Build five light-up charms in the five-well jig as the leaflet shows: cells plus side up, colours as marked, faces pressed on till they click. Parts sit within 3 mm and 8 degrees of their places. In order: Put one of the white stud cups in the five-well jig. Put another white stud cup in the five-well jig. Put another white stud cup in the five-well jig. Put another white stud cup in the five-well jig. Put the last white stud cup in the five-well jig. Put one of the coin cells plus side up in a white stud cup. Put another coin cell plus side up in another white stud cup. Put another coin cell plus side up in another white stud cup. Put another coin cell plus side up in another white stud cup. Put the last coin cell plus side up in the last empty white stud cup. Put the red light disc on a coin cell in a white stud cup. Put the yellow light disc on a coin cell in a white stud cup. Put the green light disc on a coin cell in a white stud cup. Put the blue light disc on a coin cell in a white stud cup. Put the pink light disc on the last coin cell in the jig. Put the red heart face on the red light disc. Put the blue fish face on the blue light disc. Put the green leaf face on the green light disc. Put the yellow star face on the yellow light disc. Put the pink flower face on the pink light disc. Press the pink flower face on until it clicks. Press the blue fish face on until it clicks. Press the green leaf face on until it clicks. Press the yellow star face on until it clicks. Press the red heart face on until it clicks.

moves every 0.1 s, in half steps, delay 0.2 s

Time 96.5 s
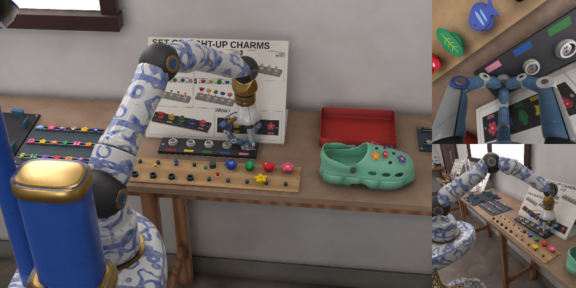C535 R503805677500600501467499594010t500485632i511506632m489506632e452707625

hold
Ri497498498m504499498
Rt500501499i499499499m501499499
R500500500499498501500t500499500i501500500m499500500
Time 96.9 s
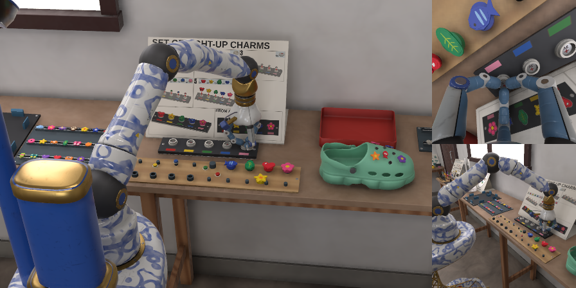C535 R503805677500600501467499594010t500485632i511506632m489506632e452707625

Rt500498500i501501500m498501500
R500498500500500500500t500497500i502501500
R500492500t500495500i505504500m495503500
R499482499t500497500i505503500
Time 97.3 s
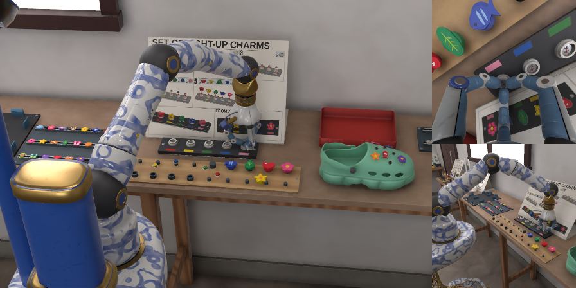C535 R503805677500600500466500594011t500485632i511506632m489506632e452707625

R494472492500504500500
R488464481499510499500i502501500
R476470461499520499500
R464480445500528500500
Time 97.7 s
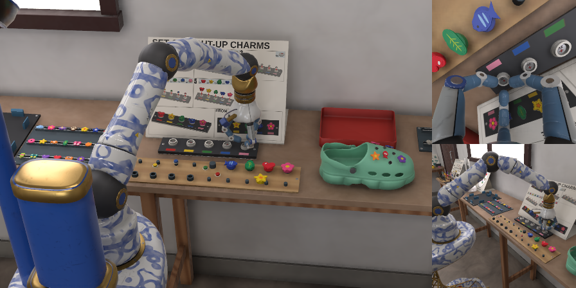C535 R503802676500600500467500595021t500481632i516509632m484509632e451705623

R456492432499532501500
R455500425499532501500
R453506424497534500500
R453506427497534500500
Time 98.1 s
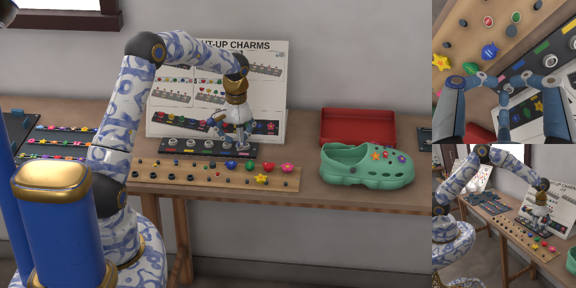C535 R496797665500600501485499599022t500481632i517509632m484509632e444694617

R459506438497528500500
R470504450499524501500
R477502466499516501500
R485500475499510501500
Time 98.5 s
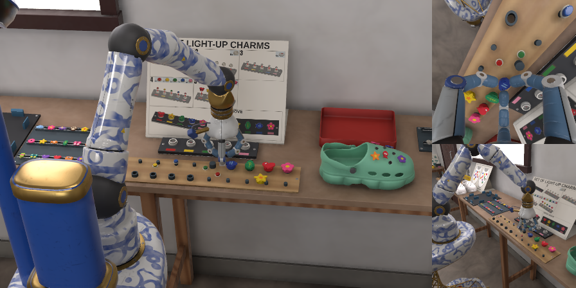C535 R487798650501600501509499600022t500481632i517509632m484509632e437686609

R492500488497506500500
hold
R500500500
hold
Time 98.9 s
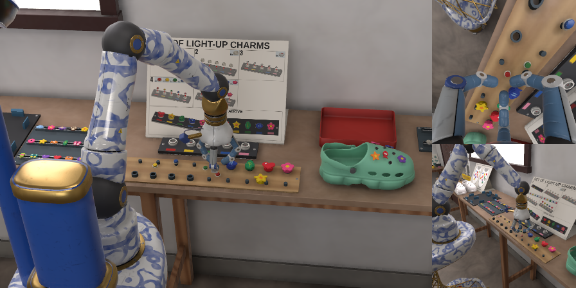C535 R483799645500600500518500598022t500481632i517509632m484509632e435683606

R500502500
R500510503500506500500
R500518506500512500500
R499522507500514500500
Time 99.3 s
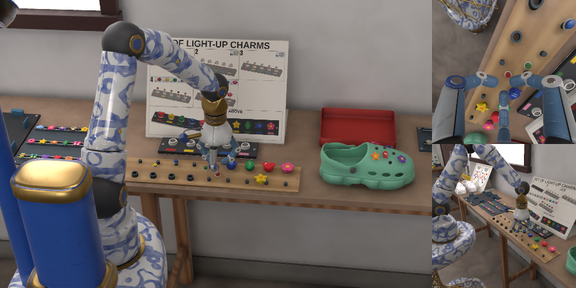C535 R483799645500600500519500598022t500481632i517509632m484509632e435683606

R499524504500512500500
R500526503501508501500e502512518
R500526500
R500522500
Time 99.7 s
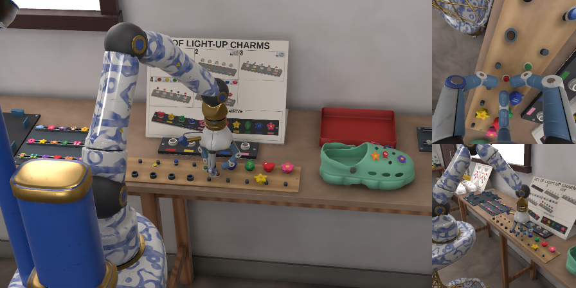C535 R483804646500600500528500596022t500481632i517509632m484509632e436686610

R500518500
R500512500
R500506500
R499502499
